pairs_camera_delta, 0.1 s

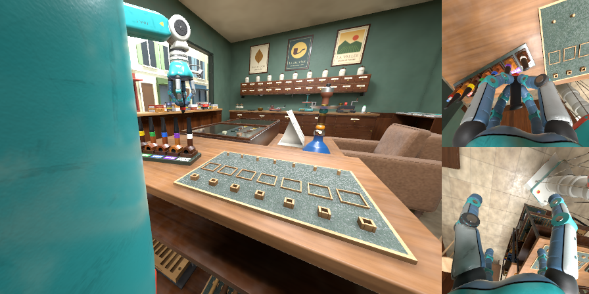R 382 -2 -218, -1 96 29, -53 -25 81, 126, tips 0 -73 123, 72 0 123, 0 72 123, -72 0 123. L -137 -160 528, 1 96 28, 100 -2 2, 14, tips 0 14 123, 13 0 123, 0 -14 123, -14 0 123. Base. Head 58 16. Camera 1064, 0 -96 -28

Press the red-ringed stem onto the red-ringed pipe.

R: position x=+0 y=+0 z=+0 | L: position x=-52 y=-8 z=+11 rotation rx=+0.0 ry=-1.0 rz=-0.1 grip=-14 thumb thumb_x=+0 thumb_y=-10 thumb_z=-5 index index_x=-14 index_y=+0 index_z=-8 middle middle_x=+0 middle_y=+16 middle_z=-8 ring ring_x=+13 ring_y=+0 ring_z=-7 | base forward=+0 left=+0 turn_left=+0.0
